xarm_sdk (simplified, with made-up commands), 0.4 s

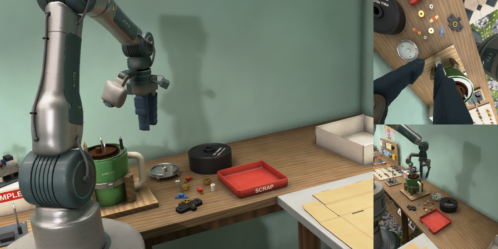R 507 -73 227, -2 4 -100, -95 31 3, 26. Camera -866 -457 681, 93 17 -31, 15 -98 -10
arm.set_servo_cartesian([506.9, -72.9, 227.1, 178.1, 1.5, -107.9])
arm.set_gripper_position(250)

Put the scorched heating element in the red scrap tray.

arm.set_servo_cartesian([451.6, 34.1, 258.9, 175.6, 0.2, -143.2])
